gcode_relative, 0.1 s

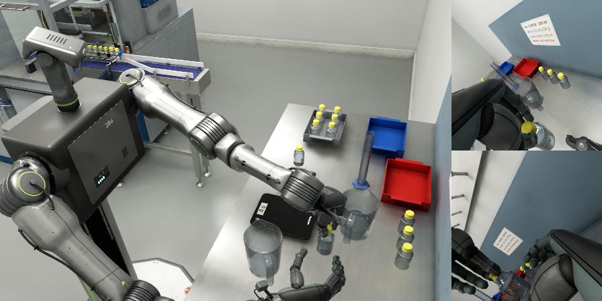R 820 -48 200, 0 100 0, 100 0 0, 66, tips 18 13 148, 25 97 150, 5 97 149, -15 99 145, -33 101 130. L 827 15 256, 0 0 -100, -34 -94 0, 17, tips 17 -38 148, 24 -72 149, 4 -72 149, -15 -67 145, -33 -69 130. Camera 896 -684 1073, -35 70 -62, 92 39 -8

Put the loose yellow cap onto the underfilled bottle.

T1 G91 G1 X-1.7 Y4.4 Z-1.5 A0.0 B0.0 C0.0 S66.7
T2 G91 G1 X-2.9 Y1.0 Z-2.3 A0.0 B0.0 C0.0 S1.5
